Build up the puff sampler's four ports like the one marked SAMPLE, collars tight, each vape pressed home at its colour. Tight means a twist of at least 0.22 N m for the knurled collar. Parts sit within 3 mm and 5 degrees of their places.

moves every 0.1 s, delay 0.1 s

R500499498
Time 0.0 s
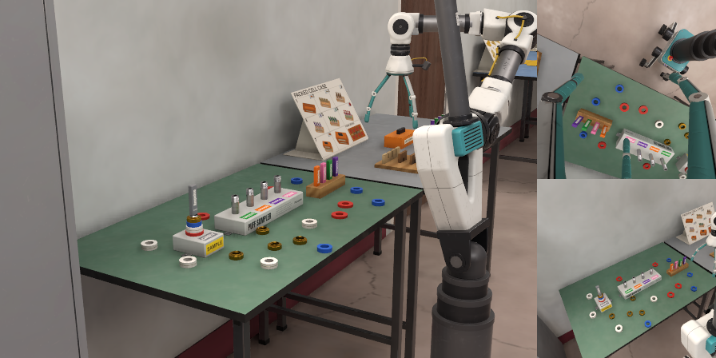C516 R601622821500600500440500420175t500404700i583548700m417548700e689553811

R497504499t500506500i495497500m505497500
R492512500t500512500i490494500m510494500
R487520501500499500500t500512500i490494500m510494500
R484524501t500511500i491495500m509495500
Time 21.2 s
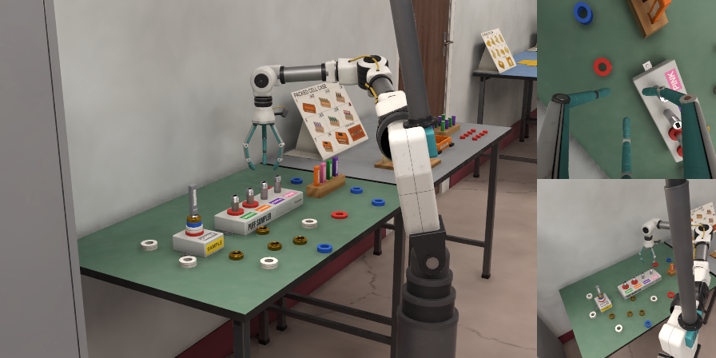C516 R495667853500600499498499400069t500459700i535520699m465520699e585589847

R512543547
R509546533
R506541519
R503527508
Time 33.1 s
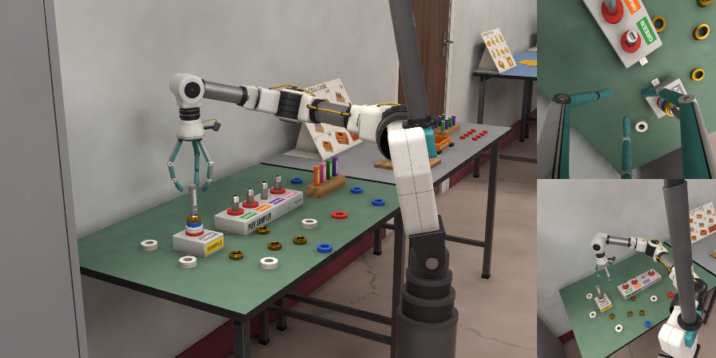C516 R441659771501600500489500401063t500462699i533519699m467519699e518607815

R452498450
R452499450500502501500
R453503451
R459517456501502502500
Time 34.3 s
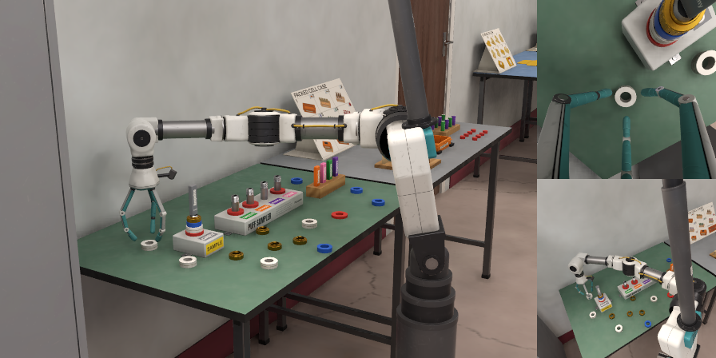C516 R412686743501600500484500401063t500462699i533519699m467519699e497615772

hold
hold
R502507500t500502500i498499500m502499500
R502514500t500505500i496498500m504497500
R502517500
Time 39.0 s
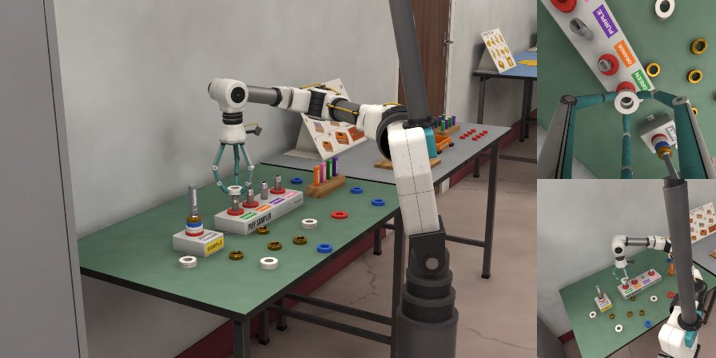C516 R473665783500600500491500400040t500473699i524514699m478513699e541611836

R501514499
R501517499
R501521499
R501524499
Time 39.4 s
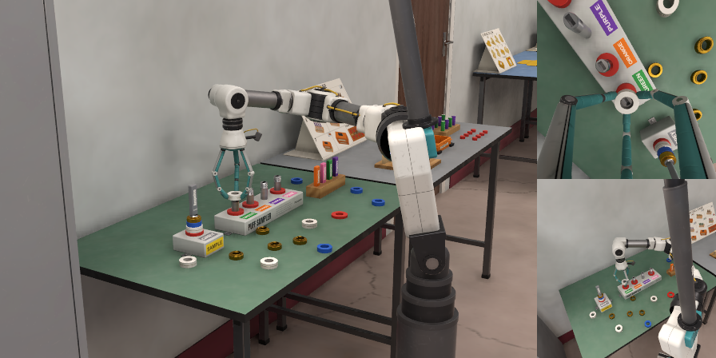C516 R473670783500600500491500400040t500473699i524514699m478513699e542612836

R501522499
R501517499
R501510499
hold
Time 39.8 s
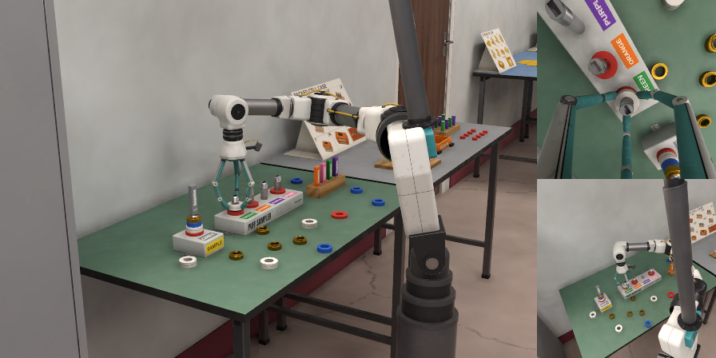C516 R473678783500600500491500400040t500473699i524514699m478513699e543616837

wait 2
R501499499t500505499i493496498m507496498
Rt500500501i500500501m500500501
Rt500499500i501500500m499500500
Rt500499500i501501500m499501500
Rt500498499i502501499m499501499
R500498499t500497500i502501500m498501500
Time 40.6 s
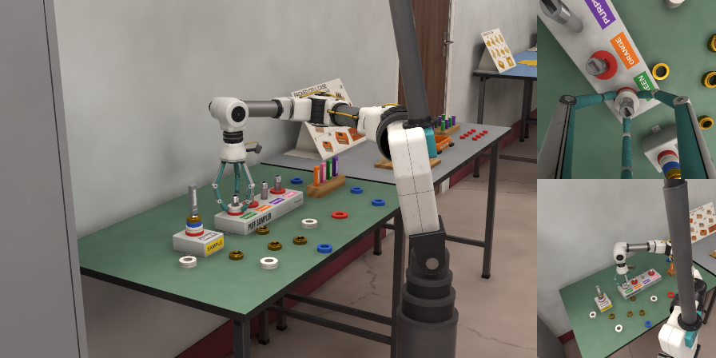C516 R473679783500600500491500400044t500471699i525515699m476514700e543616837

R500496499t500491500i507504500m492504500
R501492499i507504500m491505500
R501482498t500494500e500491500
R500469497
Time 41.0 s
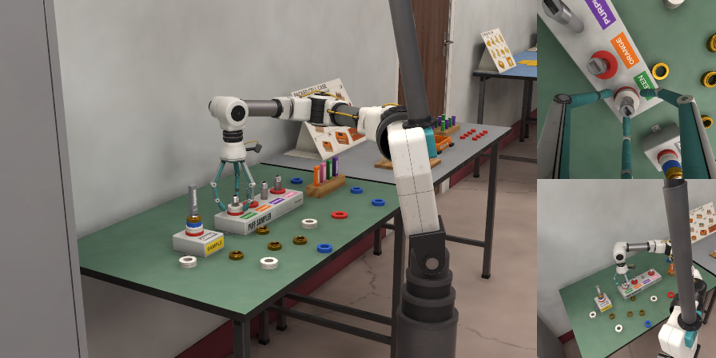C516 R473678783500600500491500400061t500463699i532519699m468519699e543616837

R498453493500497500500
R496443487500495500500
R492440478500492500500
R489442469501491500500e475467479
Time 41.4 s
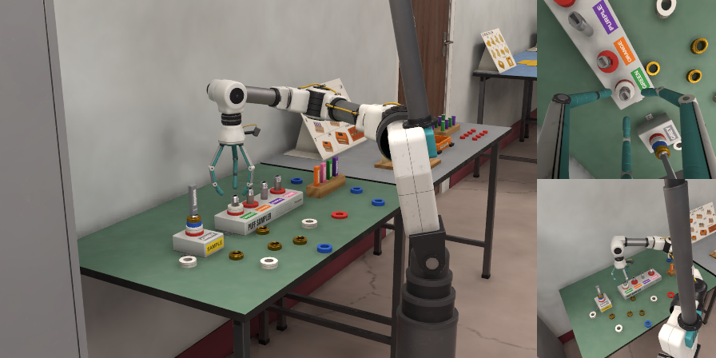C516 R471663780500600499494499400064t500462699i533519699m466520699e540610835

R485449459501490500500e471461473
R483456451501490500500e470459468
R480466445500489500500e466470463
R478474441500489500500e465477459
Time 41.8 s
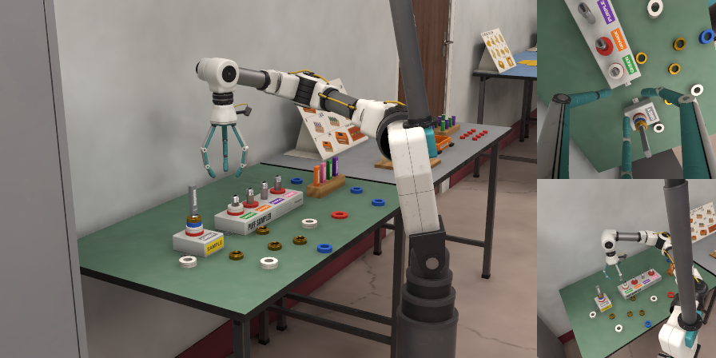C516 R466646767500600500506500400064t500462699i533519699m466520699e530598826

R477482438500489500500e467477456
R476486437500490501500e468479453
R476487437500490501500e470482451
R477489437500490501500
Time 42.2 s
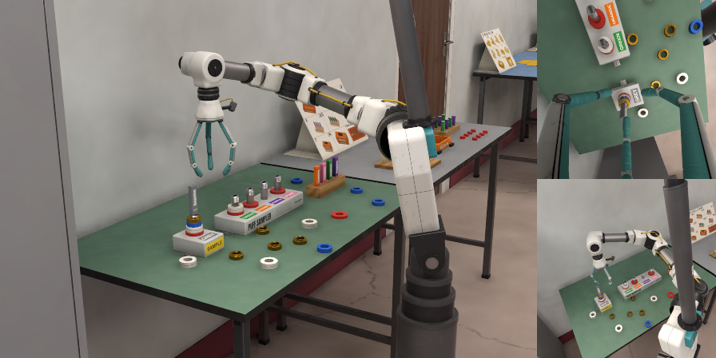C516 R458640747501600500518500402064t500462699i533519699m466520699e518589811

R476495437500490501500
R477502437499490501500
R479516441499490501500
R481530448500489501500
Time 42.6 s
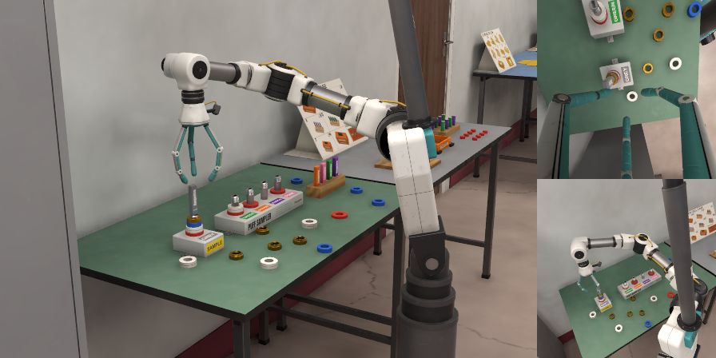C516 R449639726500600500530500405064t500462699i533519699m466520699e508586792

R485545460500489501500
R489555471500489501500
R494562483500490501500
R498565491500490500500
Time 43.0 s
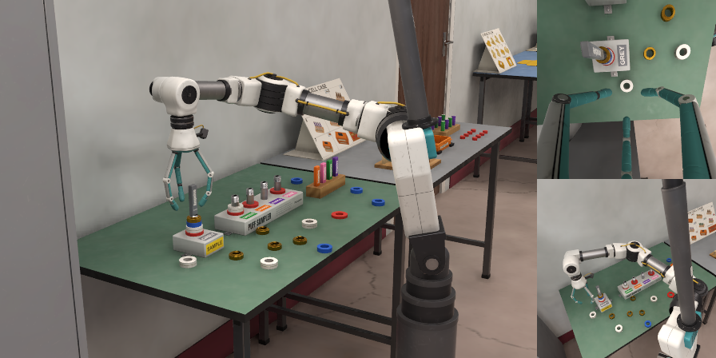C516 R444654712500600500542500409064t500462699i533519699m466520699e502592780

R500566496499490500500
R501565498499490500500
R501558500500491501500
R502547500500492501500
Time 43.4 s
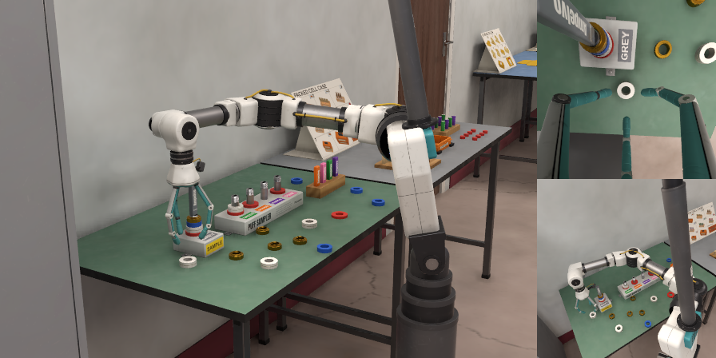C516 R443677711501600500552500415064t500462699i533519699m466520699e500604780

R502529499
hold
hold
hold
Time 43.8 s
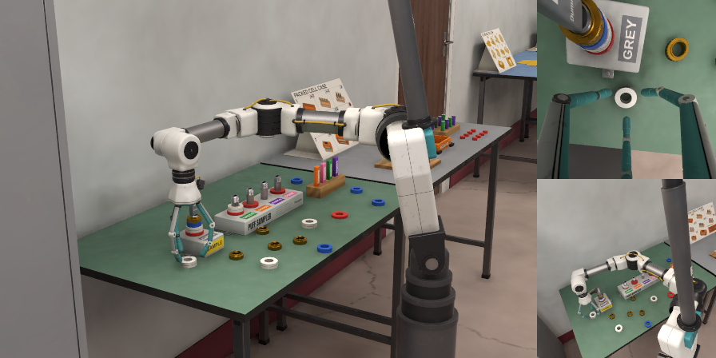C516 R443687711500600500557500418064t500462699i533519699m466520699e499610781

hold
R500507500t500504500i496498500m504497500
R500514500
R500516501t500504500i496498500m504498500
R500511500t500504500i496498500m504498500
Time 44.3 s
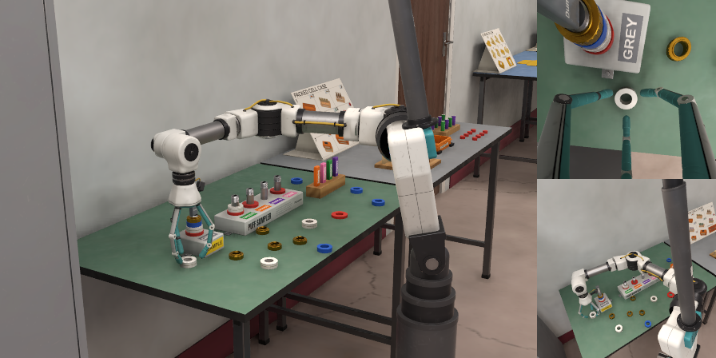C516 R443689711500600500557500418058t500465699i530518699m469518699e499611781

R501505500t500504500i496498500m504498500
R501502499t500504500i496498500m504498500
R501500499t500504500i496497500m504498500
Rt500504500i496497500m504498500
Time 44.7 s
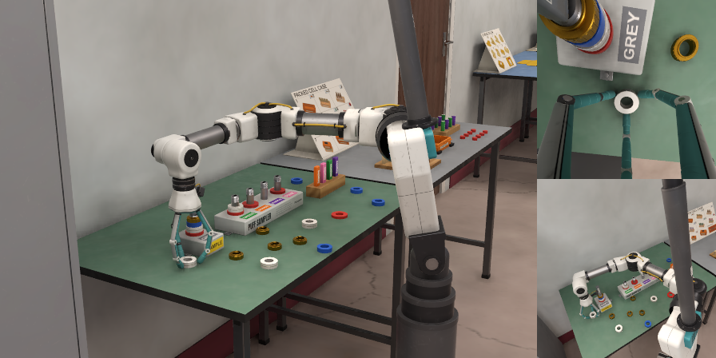C516 R443692712500600500557500418048t500469699i526515699m473515699e499613781

Rt500499500i501500500m504497500
Rt500501500i498498500m503498500
Rt500506499i492495498m507496498
Rt500512497i486492496m511494496
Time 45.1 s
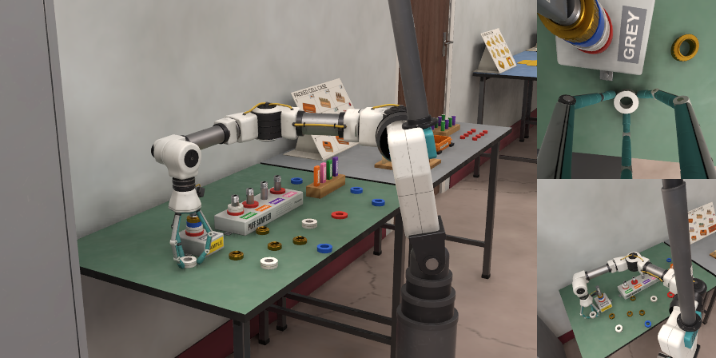C516 R443692712500600500557500418044t500470699i525514700m476514700e499613781

Rt500512497i486492496m513493496
Rm512492496
R501491499i486491496
R501477499
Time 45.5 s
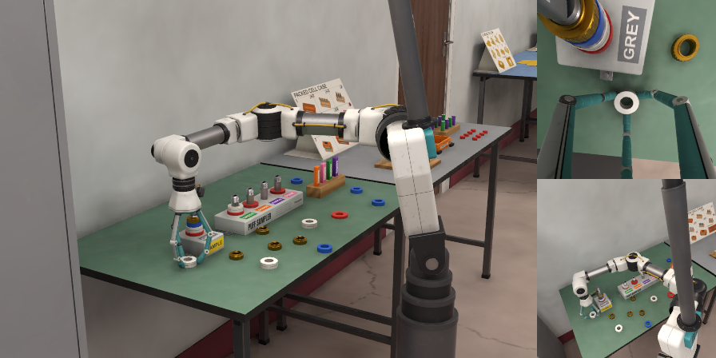C516 R443692712500600500557500418042t500472699i524514699m477514699e499613781

R501459499
R501444499500498500500
R501434499500497500500
R501430499500496500500
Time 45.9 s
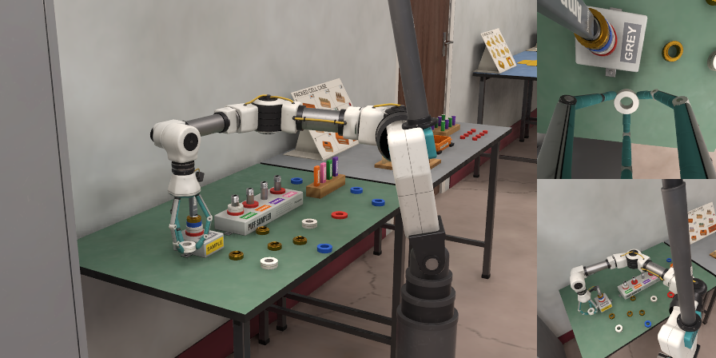C516 R443679712500600500558500418042t500472699i523514699m477514699e500607781

R502428500500495500500
R504428503501495500500
R508431512501495500500
R512437523501496500500e512467513
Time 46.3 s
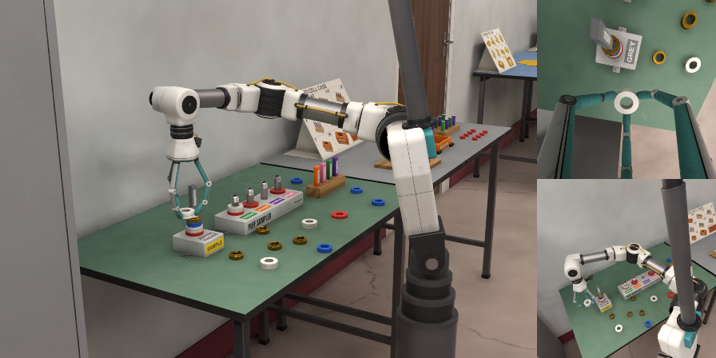C516 R444655712499600500562500422042t500472699i523514699m477514699e501596780

R518450537500496499500i487490496
R523467549500495499500
R528487558500495499500
R529502561500495500500
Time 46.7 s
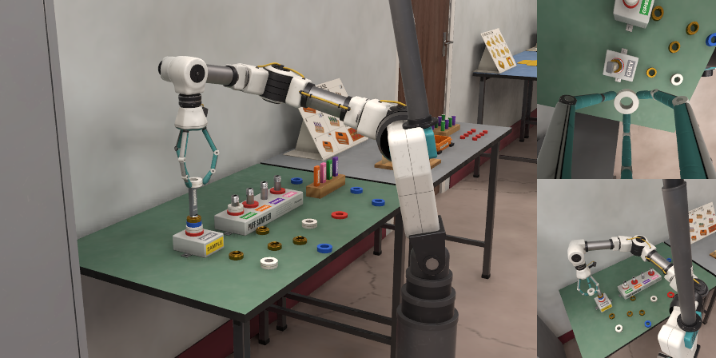C516 R450639725500600500566500425042t500472699i524514699m477514699e506587789

R530512561500495500500
R529517561500495499500
R529520560501496499500
R529521560501496499500
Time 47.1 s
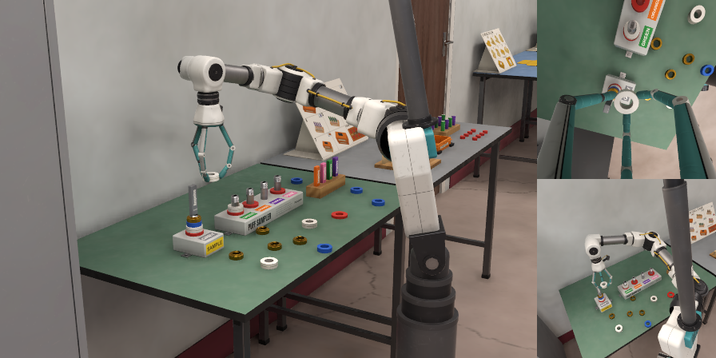C516 R459643747499600499570500429042t500472699i524514699m477514699e517590809

R529520560501496499500
R529520560500495499500
R529521560500495500500
R529521560500495500500e549516539
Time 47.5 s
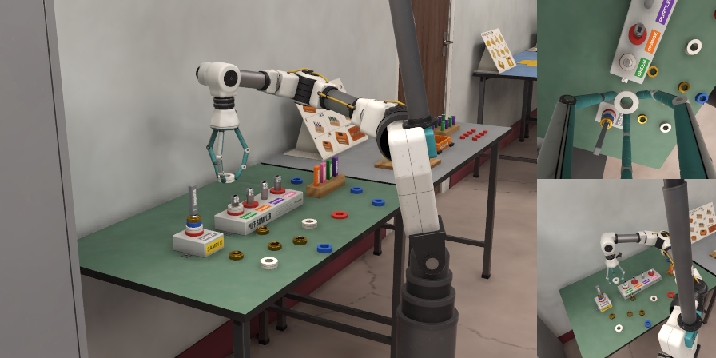C516 R469651768500600500574500433042t500472699i524514699m477514699e530596826

R529521560501495500500e550516535
R528521560501495499500e552515532
R526522555501496499500
R523521546500497499500
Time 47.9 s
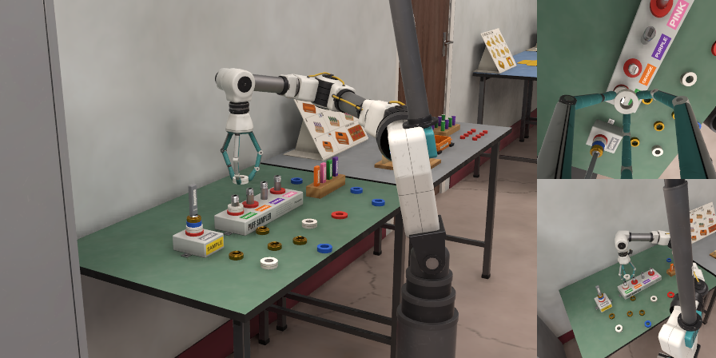C516 R478659788500600500578500437042t500472699i524514699m477514699e547602839

R517516532500498500500
R509509517501498500500
R504503506501499500500
hold
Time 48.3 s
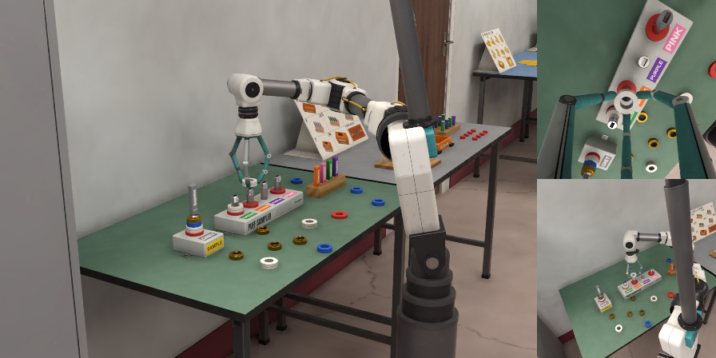C516 R484664799500600500579500439042t500472699i524514699m477514699e559606844

hold
Rt500510498m511491497
hold
R501501499
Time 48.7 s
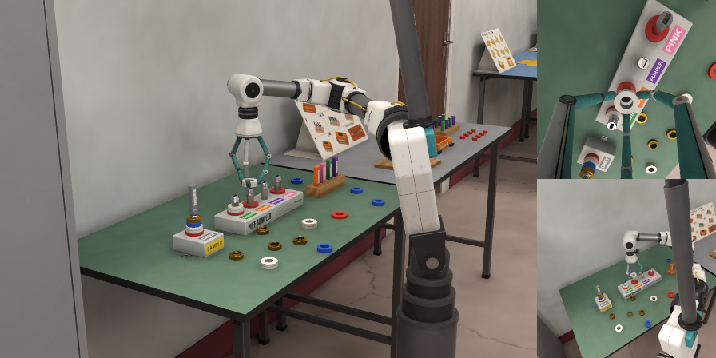C516 R484664799500600500579500439042t500472699i524514699m477513699e559606844

R501504499
R501509499
R501512499
R501515499
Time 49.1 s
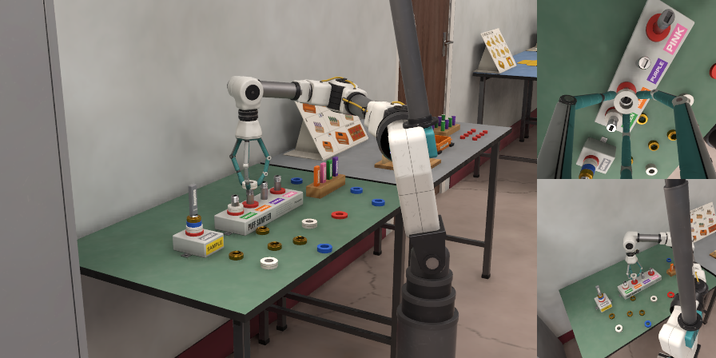C516 R484666799500600500579500439042t500472699i524514699m477513699e559606844

R501517499
R501521499
R501523499
R501522499
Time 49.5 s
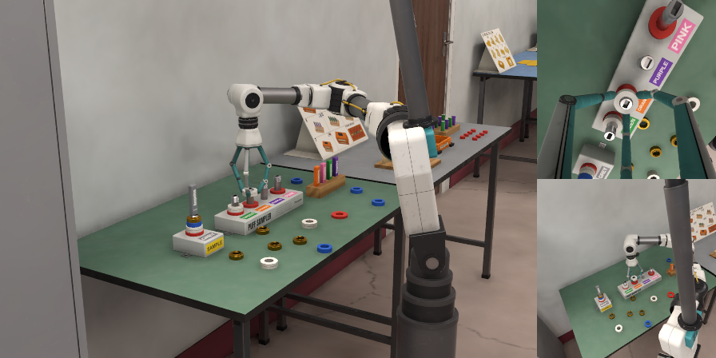C516 R484673799500600500579500439042t500472699i523514699m477513699e560608845

R501517499i488490496m511493497
R501510498
hold
hold
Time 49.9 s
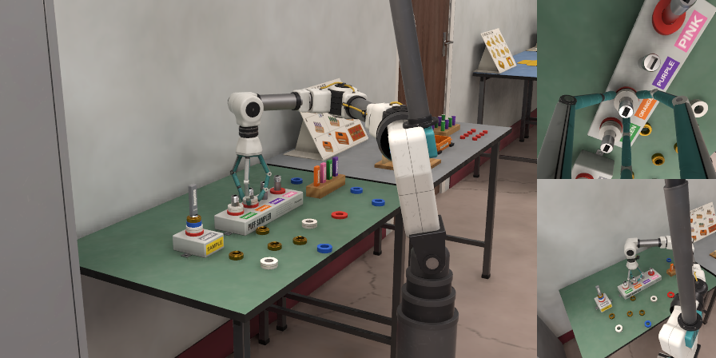C516 R484679799500600500579500439042t500472699i524513699m477513699e560610845

hold
R500499499t500505499i493495498m505496499
R500498499t500499500i500500501m500500501
Ri501500500m499500500
Rt500499500i501501500m499501500
Rt500498500i502501499m498501499
R501498499t500497500i502501500m498501500
R501497499t500492500i508504500m492505500
R501495499t500490500i509506500m490506500
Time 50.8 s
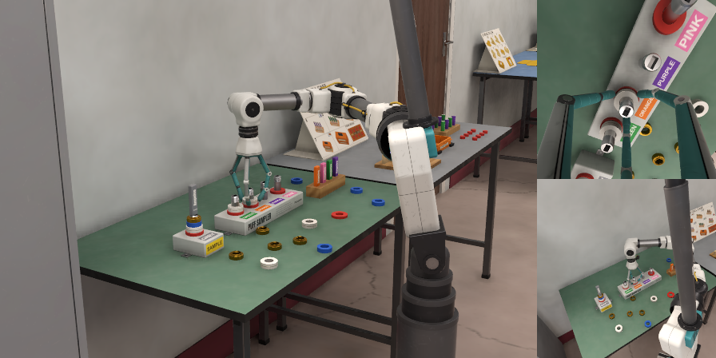C516 R484679799500600500579500439048t500468699i527515699m474515699e560610845

R501493499t500493500
R501492499
hold
R501496499
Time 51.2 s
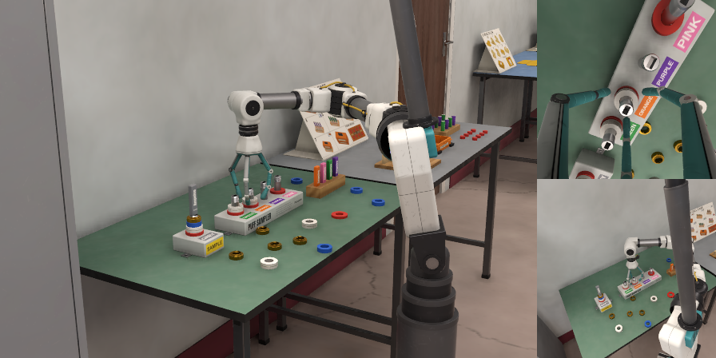C516 R484677799500600500579500439069t500459699i535521699m465520699e560610845

hold
hold
R501497499
R501493499e502497500
R501488499500500501500e502495499
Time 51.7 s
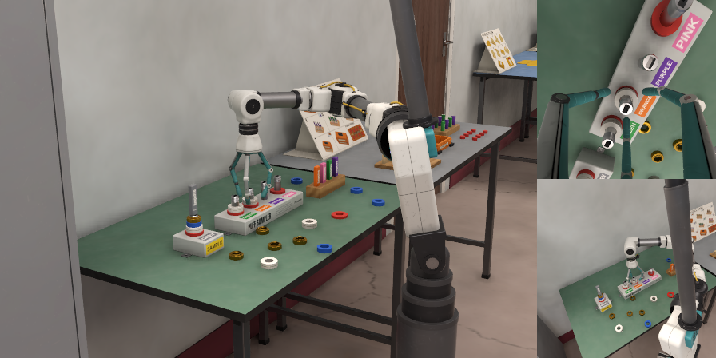C516 R484676799500600500579500439069t500459699i535521699m465521699e560610845

R501482498e503491498
R501477498e503488497
R501472499e503483496
R501468499e503479496
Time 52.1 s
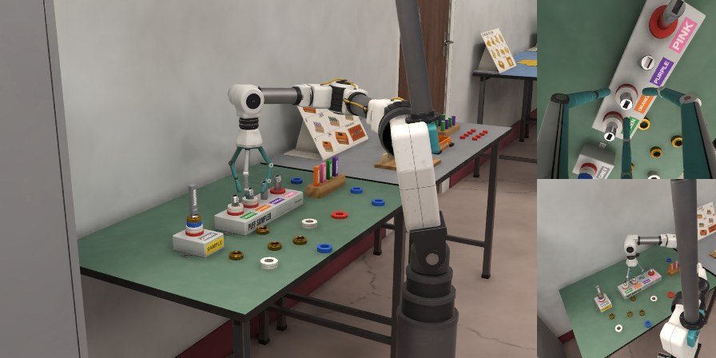C516 R484671799499600500579501439069t500459699i535521699m465521699e561607844

R501466499e502478496
R501470498e502480496
R501471499e503480496
R501470499e503478496
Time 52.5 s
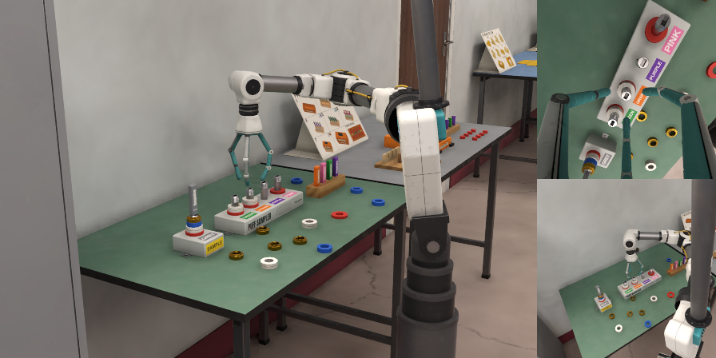C516 R484661799499600500579501439069t500459699i535521699m465521699e561599843

R501470499e503476496
R501471499e503475497
R500473499e502477497
R501476499e502478497
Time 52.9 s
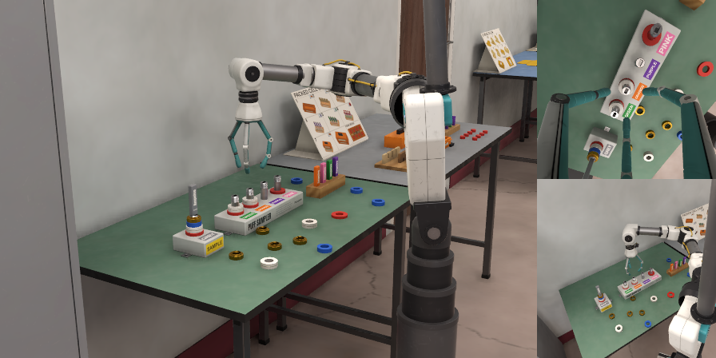C516 R484651799499600500579500439069t500459699i535521699m465521699e562591841

R500475499e502478497
R501471499e502476497
R501470498e502475497
R501469498e502475498
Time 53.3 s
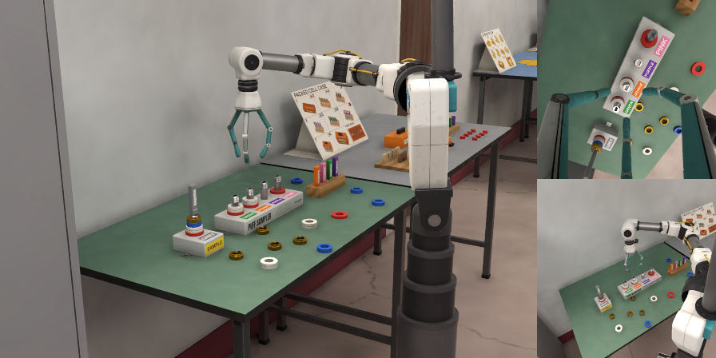C516 R484643799499600500579500439069t500459699i535521699m465521699e562583840

R501474499e502478498
R501474499e502478498
R501474499e502477498
R501471498e501475498
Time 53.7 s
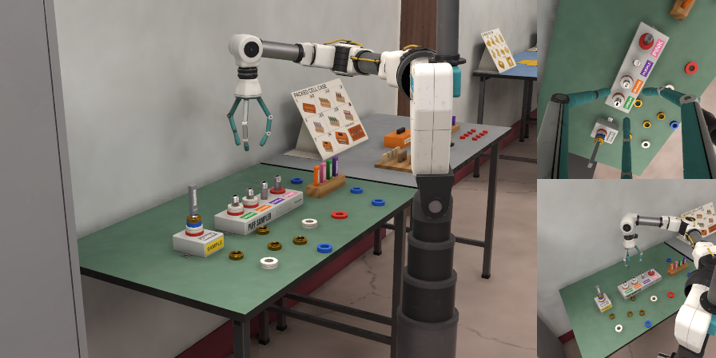C516 R484633799499600500579500439069t500459699i535521699m465521699e562575839

R500470498e501475498
R500471498e500475498
R501471499e501475499
R501473499e501478499
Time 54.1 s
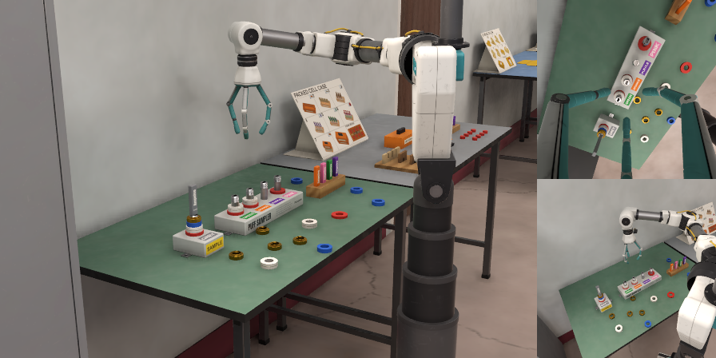C516 R484624799499600500579501439069t500459699i535521699m465521699e562566838

R501473499e501478499
R501474499e501478499
R501475499e501478499
R501478499e502480500
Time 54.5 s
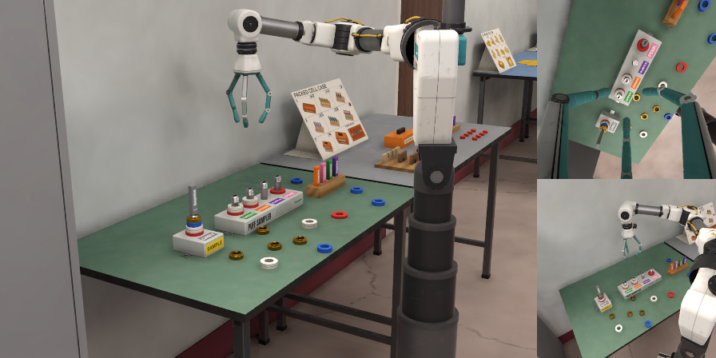C516 R483615799499600500579500439069t500459699i535521699m465521699e562558838

R501484498500500499500e500488499
R501489498
hold
R501497499
